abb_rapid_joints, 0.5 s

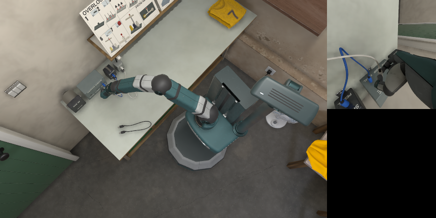R joints 55 45 90 5 -84, 426 -572 94, -22 -73 -65, 91 9 -41, 2, tips 18 34 107, 19 57 108, 7 45 63. Torso joints 612. Base. Camera 471 176 1583, -17 -26 -95, -80 60 -2
MoveAbsJ [54.7,44.6,90.4,4.9,-84.0], vmax, fine, tool0;
g_MoveTo 2.1;
Set_thumb [18.2,33.8,106.6];
Set_index [18.7,57.0,108.2];
Set_middle [6.6,44.9,63.1];
Set_torso [611.6];
Set_base [0.0,0.0,0.0];

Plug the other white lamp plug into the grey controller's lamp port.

MoveAbsJ [51.8,52.0,79.6,9.4,-86.1], vmax, fine, tool0;
g_MoveTo 0.3;
Set_thumb [19.8,51.7,95.6];
Set_index [22.3,40.0,95.3];
Set_middle [6.6,44.7,63.4];
